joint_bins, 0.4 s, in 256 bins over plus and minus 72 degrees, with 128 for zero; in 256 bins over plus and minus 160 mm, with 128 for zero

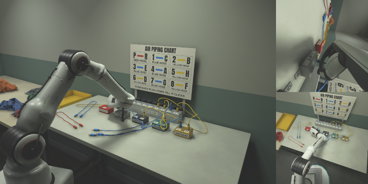R joints 23 36 97 -68 -60 -3, 812 -113 65, 87 -10 -49, 13 99 4, 0, tips 25 51 154, 26 78 157, 9 64 89, -14 62 79, -31 60 72. Torso joints 471. Base. Camera -461 -540 596, 93 22 -30, 24 -97 1

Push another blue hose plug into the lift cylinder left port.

128 129 128 129 128 127 1 128 128 128 128 128 128 128 128 128 128 128 128 128 128 128 128 128 128 128
